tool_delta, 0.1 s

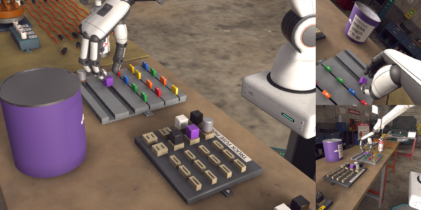R -133 483 981, 0 100 1, -76 1 -65, 31, tips 22 40 177, 33 92 178, 9 93 178, -14 57 94, -30 55 85. Base. Camera 532, 1 52 85, 100 -2 0

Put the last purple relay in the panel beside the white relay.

R500499506500500500500t500500500i500500500m500500500r500500500l500501499 B500500500
